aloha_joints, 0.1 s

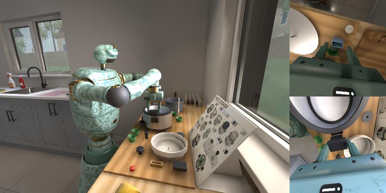R joints 101 29 -79 104 -132 125 -58, 478 -99 179, 0 0 -100, 100 0 0, 55. L joints 114 90 -106 118 120 -104 60, 387 445 97, 0 0 -100, 1 100 0, 58. Torso joints 251. Base. Camera 615 -840 457, -24 94 -24, 97 24 -3
[1.982, 1.576, -1.858, 2.062, 2.101, -1.813, 1.047, 0.53, 1.769, 0.499, -1.382, 1.817, -2.296, 2.183, -1.017, 0.50, 0.251, 0.000, 0.000, 0.000]

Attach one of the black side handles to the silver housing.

[1.982, 1.576, -1.858, 2.062, 2.101, -1.812, 1.046, 0.53, 1.757, 0.484, -1.385, 1.809, -2.304, 2.175, -0.998, 0.36, 0.251, 0.000, 0.000, 0.000]
